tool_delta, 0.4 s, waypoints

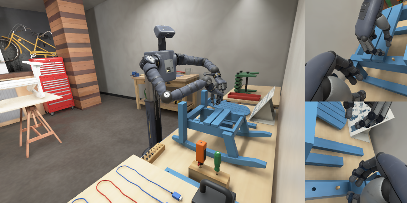R 469 407 1125, 0 100 0, 94 0 33, 16, tips 15 32 124, 24 63 125, 6 62 125, -10 40 66, -21 39 60. L 547 353 1236, 1 98 -17, -9 17 98, 17, tips 15 -31 124, 24 -62 125, 6 -63 125, -10 -40 66, -21 -39 60. Base. Camera 664, -2 30 95, 100 7 0

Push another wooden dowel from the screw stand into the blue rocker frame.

R436421491500500505499t500500500i500500500m500500500l499500500 L501499500500500500501t501500500i500500500m500500500r500500500l500500500 B500500500
